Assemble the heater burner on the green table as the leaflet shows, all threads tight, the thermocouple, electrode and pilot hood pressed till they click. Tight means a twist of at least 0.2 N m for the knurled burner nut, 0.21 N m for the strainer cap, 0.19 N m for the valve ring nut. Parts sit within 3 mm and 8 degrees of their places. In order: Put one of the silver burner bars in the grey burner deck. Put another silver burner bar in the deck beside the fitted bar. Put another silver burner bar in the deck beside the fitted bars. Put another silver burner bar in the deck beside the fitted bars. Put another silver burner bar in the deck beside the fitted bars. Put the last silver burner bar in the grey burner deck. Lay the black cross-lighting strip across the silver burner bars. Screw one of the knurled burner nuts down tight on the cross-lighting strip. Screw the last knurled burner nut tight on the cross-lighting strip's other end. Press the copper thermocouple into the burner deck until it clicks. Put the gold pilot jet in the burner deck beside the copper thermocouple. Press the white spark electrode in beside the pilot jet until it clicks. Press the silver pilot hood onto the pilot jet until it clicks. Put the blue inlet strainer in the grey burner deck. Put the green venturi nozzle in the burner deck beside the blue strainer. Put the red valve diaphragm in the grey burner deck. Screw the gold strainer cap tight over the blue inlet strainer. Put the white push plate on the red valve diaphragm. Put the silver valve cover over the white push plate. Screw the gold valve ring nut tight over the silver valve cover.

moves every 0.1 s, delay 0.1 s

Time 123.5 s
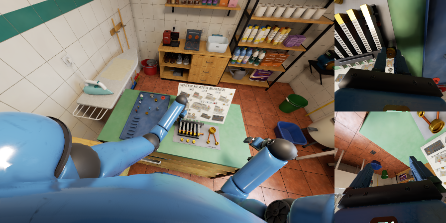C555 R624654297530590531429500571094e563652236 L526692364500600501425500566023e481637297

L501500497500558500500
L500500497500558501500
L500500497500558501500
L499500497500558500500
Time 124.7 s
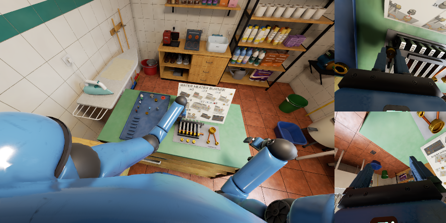C555 R624654297530590531429500571094e563652236 L525692362500600500598500480023e480638295

L500500499500508500500
hold
hold
L500500499500500500510
L500500499500500500509
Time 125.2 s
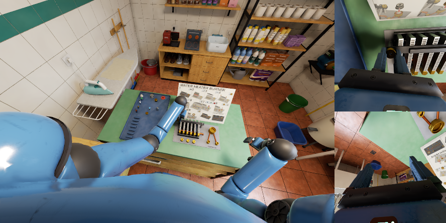C555 R624654297530590531429500571094e563652236 L524692362500600500591500459023e480638295

hold
hold
hold
hold
L501499501500491500500
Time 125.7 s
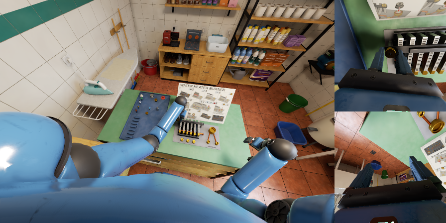C555 R624654297530590531429499571094e563652236 L524692362500600500591500459032e480639295

L501500503500475500500
L501500503500460500500
L500499502500450500500
L500499501500444500500
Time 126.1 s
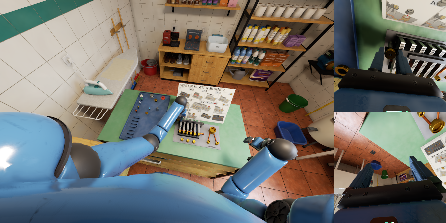C555 R624654297530590531429499571094e563652236 L525692362500600500600500493032e481638296

L500499500500442500500
L500500499500442500500
L500500499500441500500
L500500500500441500500
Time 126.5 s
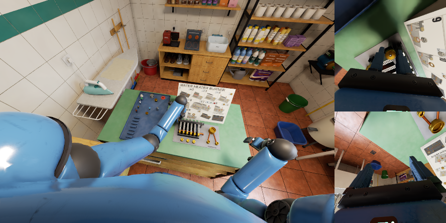C555 R624654297530590531429499571094e563652236 L525692363500600500570500571032e480638296

L500500500500442500500
L500500500500442500500
L500499500500442500500
L500499500500442500500
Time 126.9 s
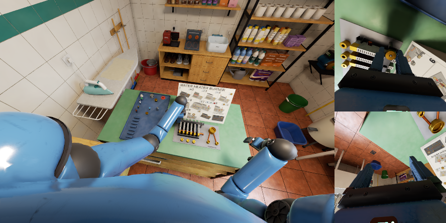C555 R624654297530590531429499571094e563652236 L525692363500600500489500599032e480638296

L500499500500441500500
L500500500500441500500
L500500500500442500500
L500500500500442500500
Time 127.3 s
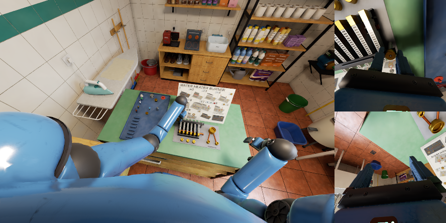C555 R624654297530590531429499571094e563652236 L525692363500600501416500553032e481638296

L500500500500442500500
L500500499500442500500
L499499499500441500500
L499500500500441500500
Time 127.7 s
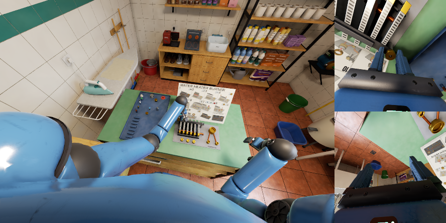C555 R624654297530590531429499571094e563652236 L525692363500600500405500469032e481638296

L500500500500442500500
L500500500500442500500
L500500500501441500500
L500499500501441500500
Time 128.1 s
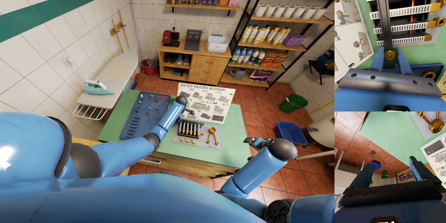C555 R624654297530590531429499571094e563652236 L525692363499600500454499411032e481638296

L500499499500442500500
L500500500500446500500
L500500500500452500500
L500500500500466500500
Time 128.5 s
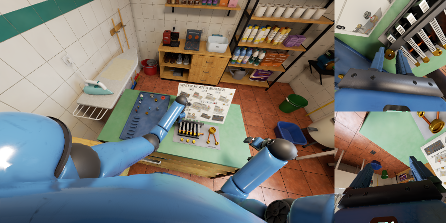C555 R624654297530590531429499571094e563652236 L525692363500600500548500412032e481638296

L500500500500485500500
hold
hold
L500499500501500500468
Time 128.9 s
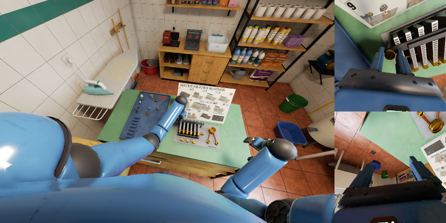C555 R624654297530590531429499571094e563652236 L525692363500600499573500431032e481638296

hold
hold
L500500499
L500500499499503500500
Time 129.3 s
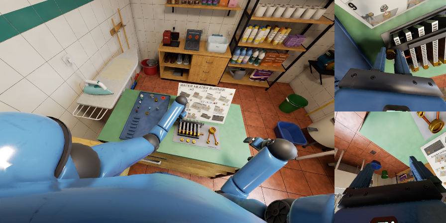C555 R624654297530590531429500571094e563652236 L525692363500600500573500431025e481638296

L500500499499516500500
L500500499500532500500
L500500499500546500500
L500500499499554500500
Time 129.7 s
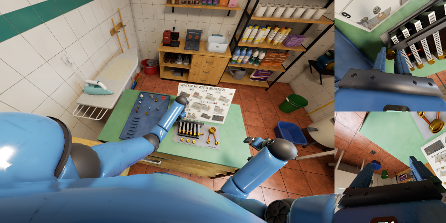C555 R624654297530590531429499571094e563652236 L525692363500600500553500415025e481638296

L500500499499558500500
L500500499500559500500
L500500499499558500500
L500500499499558500500
